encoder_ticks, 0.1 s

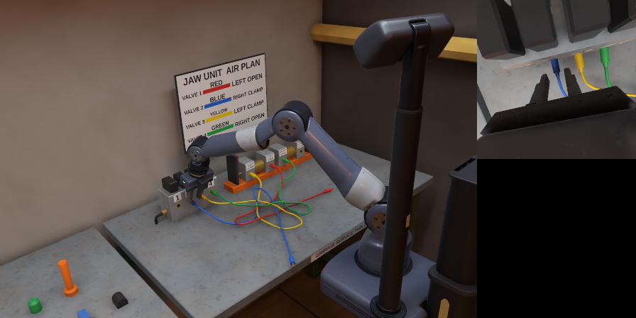R joints -26 53 54 -9 55 27, 661 264 88, 33 2 -94, 5 -100 0, 32. Torso joints 480. Base. Camera -505 933 868, 72 -54 -43, -63 -78 -7
1750,2652,2663,1944,2676,2357,32,480,0,0,2048

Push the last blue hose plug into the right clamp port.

1749,2600,2730,1975,2650,2257,32,480,0,0,2048
